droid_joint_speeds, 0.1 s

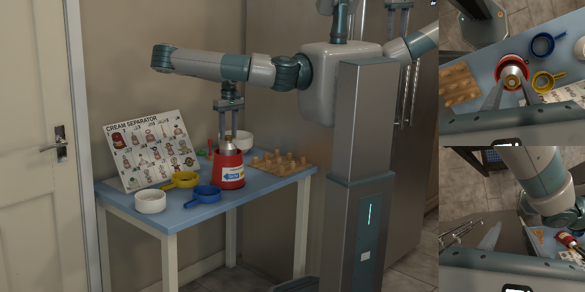R joints 51 135 2 131 154 -108 31, 132 -396 619, 0 0 -100, 0 100 0, 60. L joints 103 55 -119 140 -99 73 -94, 400 263 210, 0 1 -100, -4 100 1, 48. Torso joints 786. Base. Camera -1439 1388 883, 82 -48 -32, -51 -86 0

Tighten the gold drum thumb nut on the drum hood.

[0.00, 0.00, 0.00, 0.00, 0.00, 0.00, 0.00, 0.53, -0.12, 0.06, 0.15, 0.00, 0.00, 0.08, 1.86, 0.63, -0.001, 0.000, 0.000, 0.00]
